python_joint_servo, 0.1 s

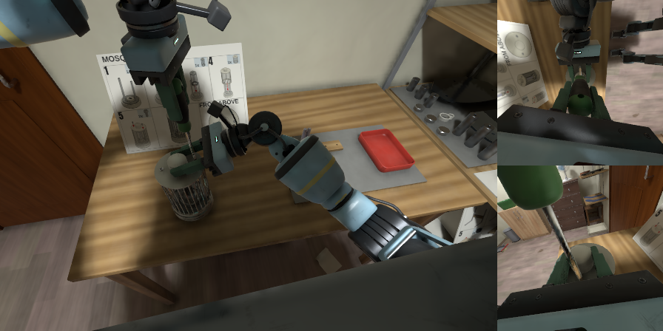R joints 60 11 -37 89 -94 63 -52, 512 75 946, 1 95 -31, 100 -2 -1, 40. L joints 129 15 -88 83 -76 97 -39, 509 36 1096, 0 -1 -100, -95 31 0, 33. Torso joints 436. Base. Head -12 52. Camera 171 -15 1340, 60 -13 -79, -21 -98 0
right.servo_j([1.043, 0.191, -0.644, 1.555, -1.640, 1.099, -0.912])
right.gripper.move(0.040)
left.servo_j([2.245, 0.265, -1.542, 1.446, -1.323, 1.690, -0.688])
left.gripper.move(0.033)
torso.move(0.436)
base.move(0.000, 0.000, 0.000)
head.move(-0.209, 0.909)

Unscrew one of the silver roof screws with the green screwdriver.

right.servo_j([1.044, 0.191, -0.643, 1.558, -1.640, 1.099, -0.914])
right.gripper.move(0.001)
left.servo_j([2.229, 0.254, -1.519, 1.425, -1.333, 1.717, -1.164])
left.gripper.move(0.000)
